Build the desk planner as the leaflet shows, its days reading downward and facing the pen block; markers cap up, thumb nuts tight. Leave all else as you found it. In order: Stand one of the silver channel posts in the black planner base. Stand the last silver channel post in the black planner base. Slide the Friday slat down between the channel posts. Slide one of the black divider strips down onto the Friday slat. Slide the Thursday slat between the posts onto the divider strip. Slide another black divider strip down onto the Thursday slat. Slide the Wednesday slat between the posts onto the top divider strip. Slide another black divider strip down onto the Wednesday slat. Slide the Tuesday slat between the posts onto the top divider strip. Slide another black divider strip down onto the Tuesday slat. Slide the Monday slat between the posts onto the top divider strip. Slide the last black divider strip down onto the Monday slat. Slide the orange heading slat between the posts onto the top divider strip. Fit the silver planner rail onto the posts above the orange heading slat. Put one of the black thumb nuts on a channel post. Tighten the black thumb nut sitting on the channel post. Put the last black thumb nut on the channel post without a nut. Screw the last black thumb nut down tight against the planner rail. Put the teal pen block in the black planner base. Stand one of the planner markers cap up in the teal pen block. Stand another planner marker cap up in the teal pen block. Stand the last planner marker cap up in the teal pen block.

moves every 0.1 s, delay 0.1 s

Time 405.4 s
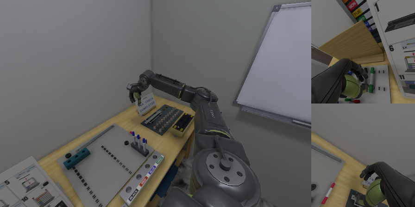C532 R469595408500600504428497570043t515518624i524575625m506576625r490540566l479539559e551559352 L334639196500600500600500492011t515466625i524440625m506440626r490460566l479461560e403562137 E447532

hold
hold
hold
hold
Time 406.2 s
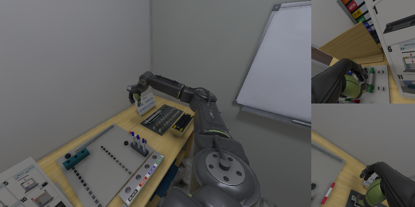C532 R467598408500600504426498567043t515518624i524575625m506576625r490540566l479539559e549560351 L333638196500600500600500492011t515466625i524440625m506440626r490460566l479461560e402562137 E447532

R475542501500483500500
R473548496500481500500
R476550486499481500500
R482548474499482500500
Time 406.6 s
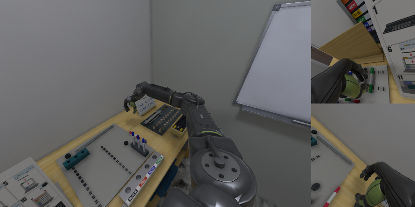C532 R456617409500600502412499548043t515518624i524575625m506576625r490540566l479539559e538567353 L333639196500600500600500492011t515466625i524440625m506440626r490460566l479461560e402562137 E447532

R489544464500483500500e499516497
R493541458500484500500e503514497
R496536460499486501500e504513497
R496531465499488501500
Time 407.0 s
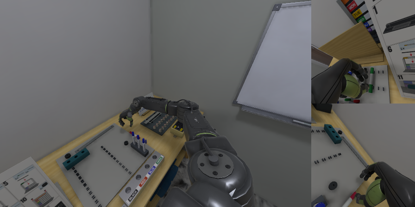C532 R450637395500600501403500523043t515518624i524575625m506576625r490540566l479539559e537574352 L334638196500600500600500492011t515466625i524440625m506440626r490460566l479461560e402562136 E447532

R498521475500491500500
R498514482500494500500
R500506491499497500500
hold
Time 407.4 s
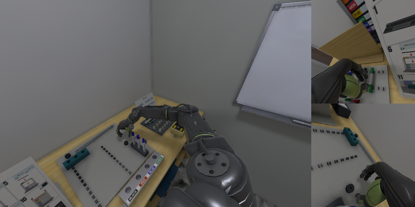C532 R449647383500600501400500509043t515518624i524575625m506576625r490540566l479539559e537578351 L334638196500600500600500492011t515466625i524440625m506440626r490460566l479461560e402562137 E447532

hold
R501499500
hold
hold
R500506500
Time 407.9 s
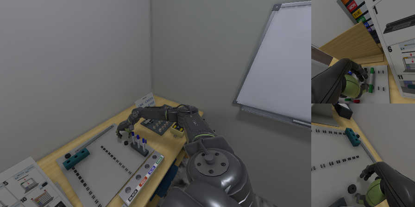C532 R449648382500600500400500508043t515518624i524575625m506576625r490540566l479539559e537579350 L334638196500600500600500492011t515466625i524440625m506440626r490460566l479461560e402562137 E447532

R500514500500500499500
R501521500
R501524501501501499500
R500521500
